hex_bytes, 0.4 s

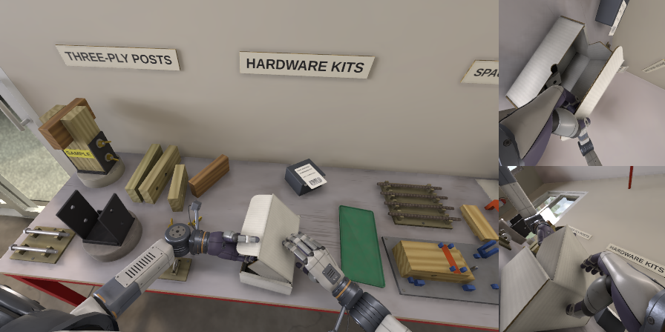R 130 662 281, -51 56 65, -44 -82 36, 79, tips 15 0 124, 21 94 126, 4 94 125, -12 95 122, -28 95 107. L 20 583 285, 81 -51 -29, -58 -77 -27, 0, tips 17 -39 124, 21 -55 125, 4 -49 122, -13 -51 122, -28 -53 109. Base. Head 17 46. Camera 759, 0 72 70, 100 0 0

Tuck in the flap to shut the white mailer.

8008008008008008002D080080080080080080080080080080080080080080080080C8007FA8697D77E2FFF81689E84880479F828800800800800800800800800800800800800800800
